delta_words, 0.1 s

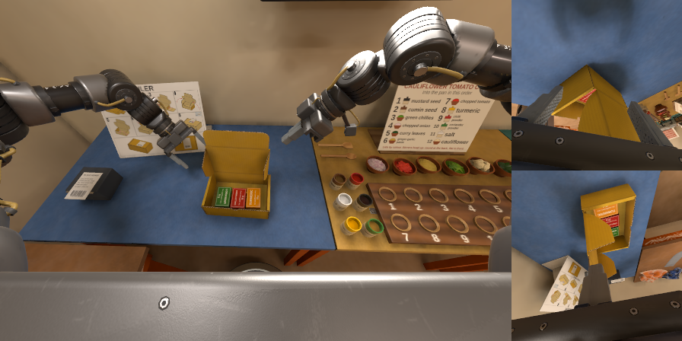R 87 337 348, -59 81 5, -7 1 -100, 0. L -223 482 414, 55 82 -17, 72 -36 59, 100. Base. Head 0 54. Camera 624, 0 81 58, 100 0 0

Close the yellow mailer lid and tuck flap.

R left 39 up 42 away 16 tipnear 1 tipright 12 L right 45 down 25 away 22 tipaway 7 cw 18 tipright 1 B500500500
